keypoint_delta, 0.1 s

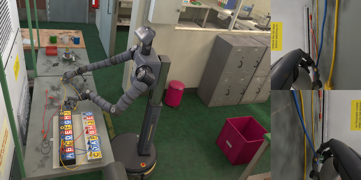R -523 1228 1882, -67 66 35, -56 -14 -82, 2, tips 18 34 106, 20 57 108, 6 45 62, -10 43 56, -22 42 51. L -398 1228 1456, -45 66 -61, 86 14 -48, 2, tips 18 -34 107, 18 -58 108, 6 -45 63, -10 -42 56, -22 -41 51. Base. Camera 1237, 8 55 83, 99 -14 0

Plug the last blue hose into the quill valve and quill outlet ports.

R507461479513519486518520494t501511494i501488492m500500500r500500500l500500500 L496451482506518519513519514t501488493i503512493m500499499r500499499l501500500 B500500500
